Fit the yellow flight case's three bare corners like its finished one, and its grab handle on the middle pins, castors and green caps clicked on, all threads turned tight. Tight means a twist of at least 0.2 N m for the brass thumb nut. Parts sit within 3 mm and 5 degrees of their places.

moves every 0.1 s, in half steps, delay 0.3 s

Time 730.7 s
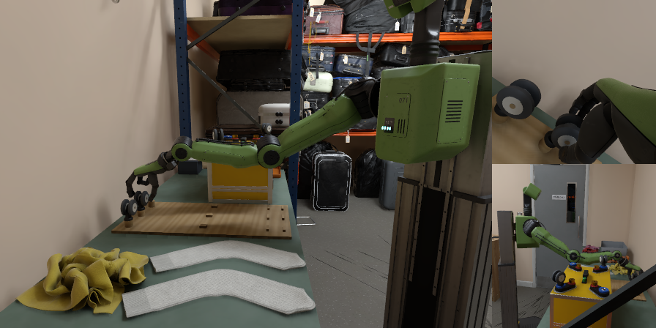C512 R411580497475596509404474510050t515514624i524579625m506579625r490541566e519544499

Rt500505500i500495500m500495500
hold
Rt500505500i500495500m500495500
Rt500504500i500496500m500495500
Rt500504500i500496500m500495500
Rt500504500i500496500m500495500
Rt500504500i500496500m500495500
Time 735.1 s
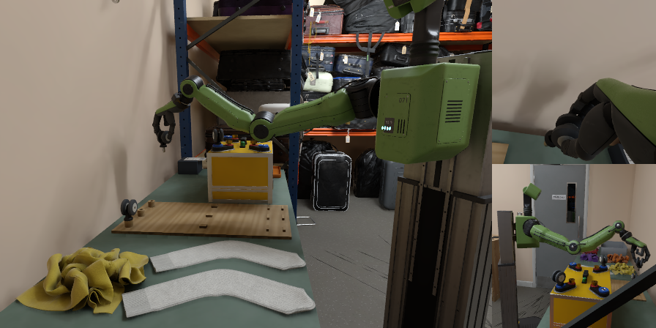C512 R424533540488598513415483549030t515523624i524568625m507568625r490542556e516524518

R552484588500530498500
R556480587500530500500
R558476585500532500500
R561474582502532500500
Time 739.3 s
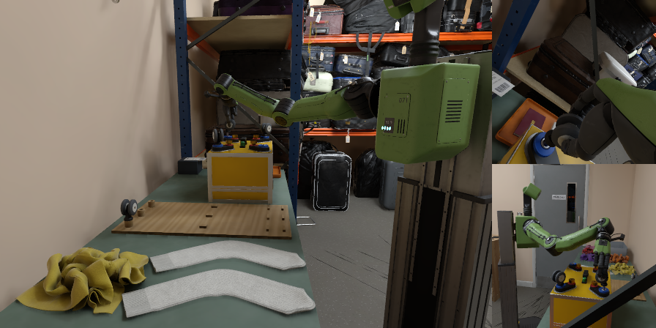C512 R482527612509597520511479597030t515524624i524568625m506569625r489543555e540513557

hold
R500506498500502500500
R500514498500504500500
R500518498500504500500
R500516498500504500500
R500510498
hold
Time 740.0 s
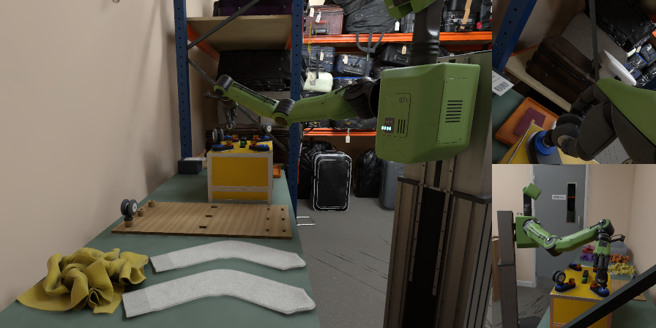C512 R482529612510597520513479597030t515524624i524568625m506569625r489543555e540514557

hold
hold
hold
R500500498t504540483i498480493m499481492r500500501
R500504498t505546478i497476491m499477490
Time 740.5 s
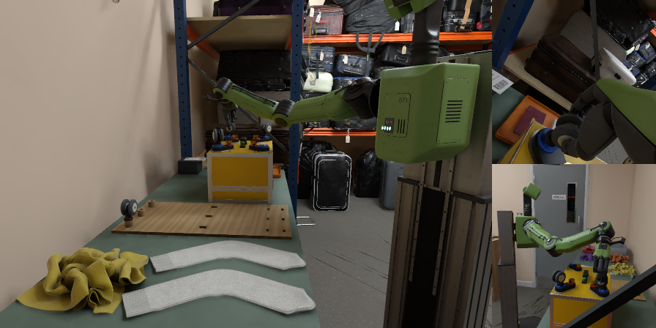C512 R482531612510597520514479597030t515524624i524568625m506569625r489543555e540515556

R500512500500502500500t506548476i497474490m499475489
R500518500
R498526502498502500500
R493532503498502498500
R493534503498502498500i495475491m499474488
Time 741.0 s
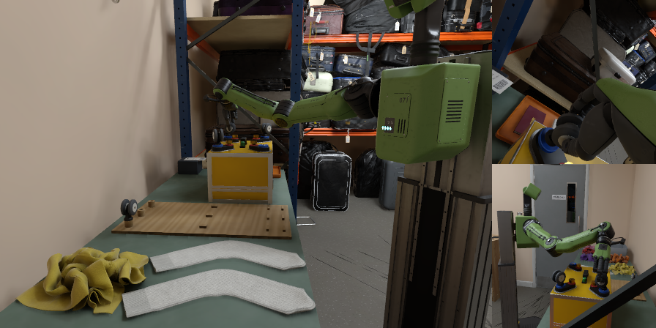C512 R482532612510597520515478596029t514524624i525568625m506569625r489543556e540515556

R493534503
hold
hold
hold
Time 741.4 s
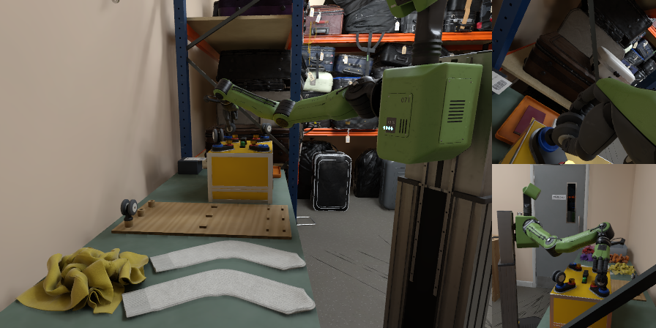C512 R482532612509597521517478596029t515525624i524568625m510569625r489543556e540515556

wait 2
R492528503
R493522503
R493510503499498496500
R496498501499496496500
R496494499498496498500
R498490498
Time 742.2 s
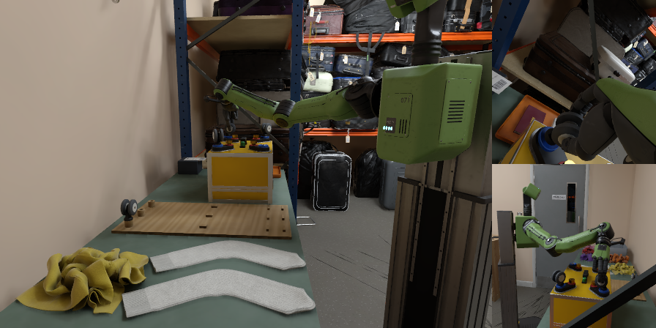C512 R482532612509598520517478596028t515525624i524569625m511569625r489543556e540515556

R498490498502498500500
hold
hold
R499492496502498500500
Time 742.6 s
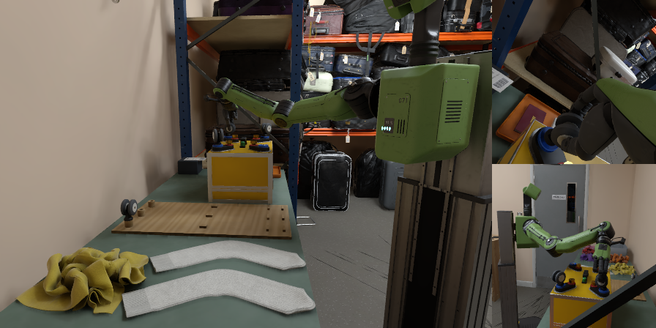C512 R482532612510598519515480597029t516525624i524568625m511569625r489543556e540515556

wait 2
Rt502527491i498487496m496487495
Rt500499500i500499500m500499500
Rt500499500i500501500m501501500
R500492498t500498500i500502500m502502500
Rt500497499i500503499m501503499
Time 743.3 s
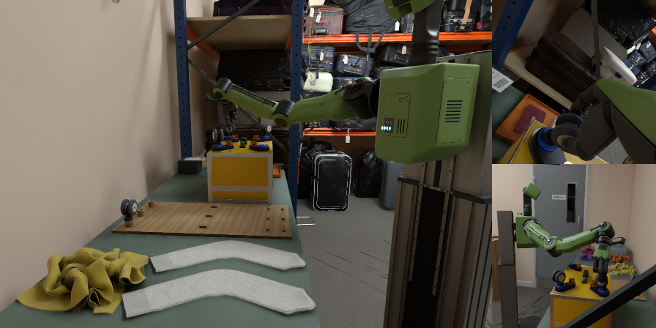C512 R482532612510598519514479597029t515524624i524568625m510569625r489543556e540515556

Rt500492499i500507499m500506499r500499502
Rt500493500i499510500m499508499r501498506
Rt500496501i499505501m498504500r501497507
Rt500500501i499500500m498500500r500498506
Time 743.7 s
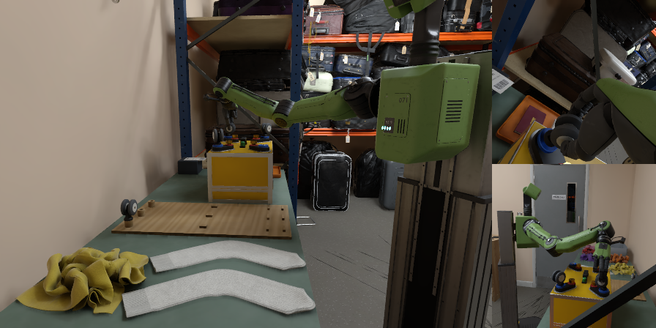C512 R482531612510598520514479597037t515520624i524573625m511573625r489543556e540515556

Ri500497500m498498500r500499504
R500496500m497499500
R500490500500500502500
R500476498501500504500
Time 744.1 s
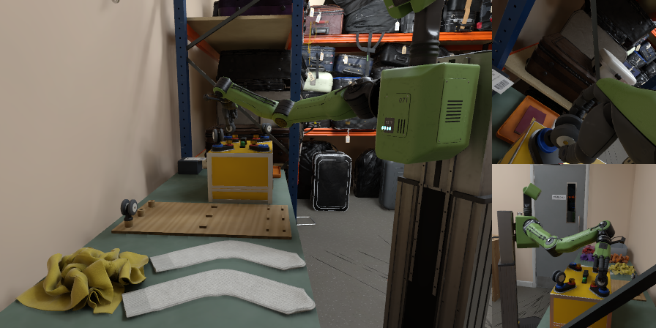C512 R482531612510597520514479597048t515515624i523578625m509578625r490540564e540515556

R502456498501498508500
R502450498501498508500
R504460499501498506500
R502478500501500504500
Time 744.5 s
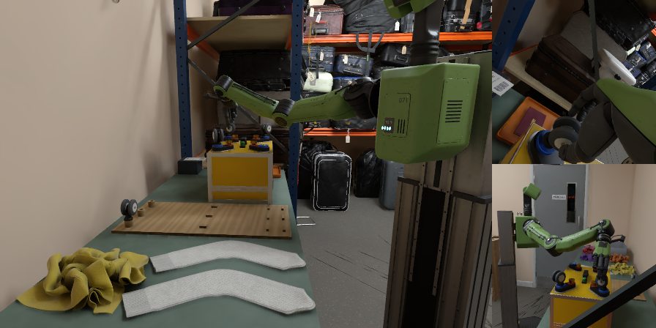C512 R482528612508598520514479597046t515516625i523577626m506578625r490540566e540514557

R500490500500500502500
hold
R500500500
hold
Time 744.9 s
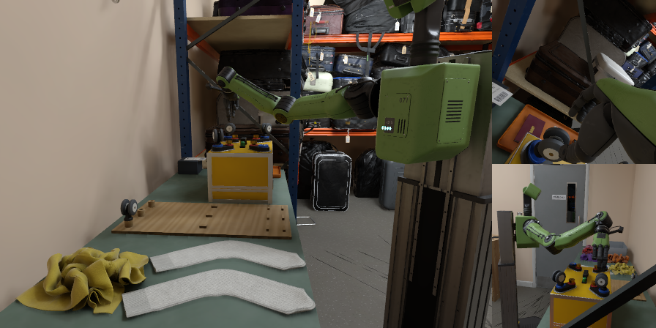C512 R482520612503598521514479597046t515516625i523577626m506578625r490540566e541511558

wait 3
R500486498502498502500t500498500i500502500m500502500
R498472498501496504500
R489466490501490506500
R477472480499482506500
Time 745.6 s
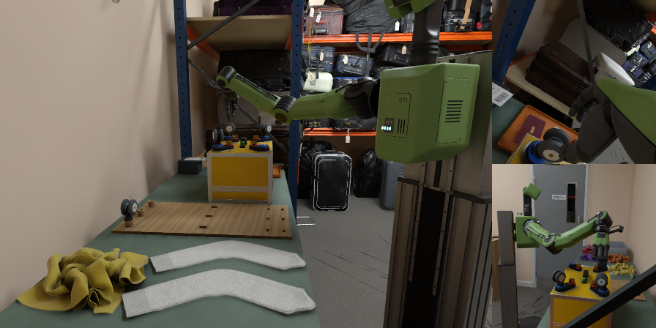C512 R482520612503598521514479597046t515516625i523577626m506578625r490540566e541511558

R456498465496476501500
R440526453492472497500
R429542443492470497500
R428544439492470497500
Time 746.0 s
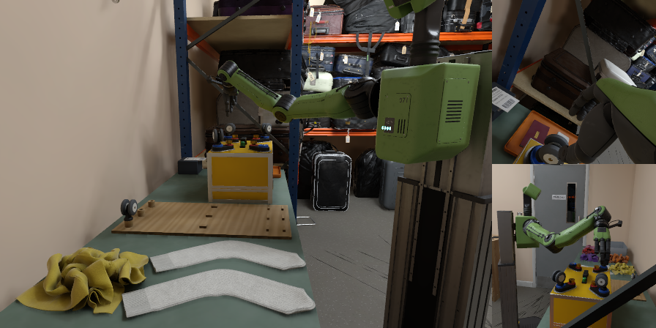C512 R478513609497598521504479598050t515514625i523579626m506579625r490540566e539510556

R431540435494468497500
R433536430494468497500
R436534426494470497500
R436530424494470499500
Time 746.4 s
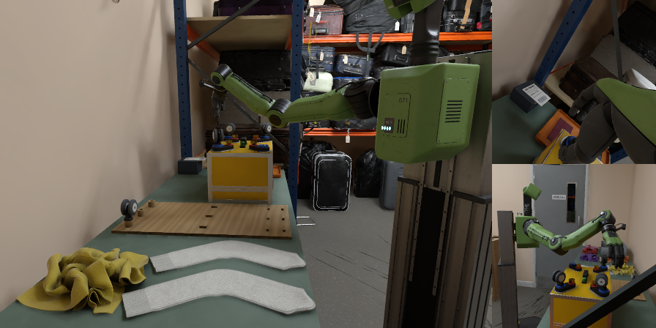C512 R463522597496599514482485597050t515514625i523579626m506579625r490540566e532516549

R436528422496470499500
R439524418496468499500
R441520417496470499500
R444516415498470502500
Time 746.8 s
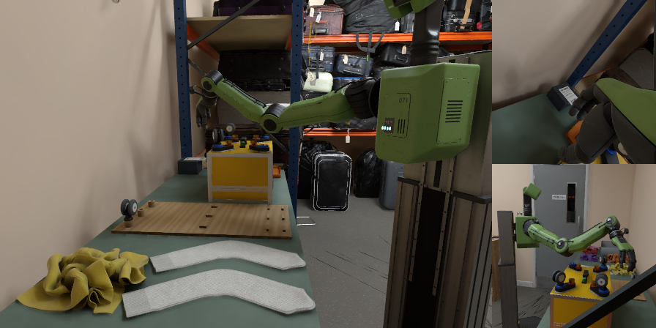C512 R451529582495599510462489592050t515514625i523579626m506579625r490540566e527519542

R446516411498470502500
R448512410497470504500
R451508408499472504500
R453506406499472504500
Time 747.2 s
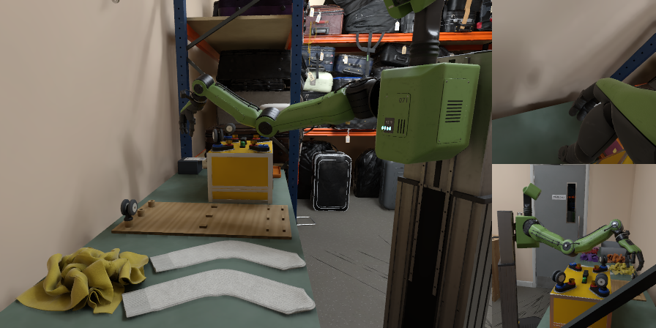C512 R438534564493600506442491581050t515514625i523579626m506579625r490540566e521522532

R455502405499472504500
R459500403499472504500
R463498404499472504500
R464494402501472506500
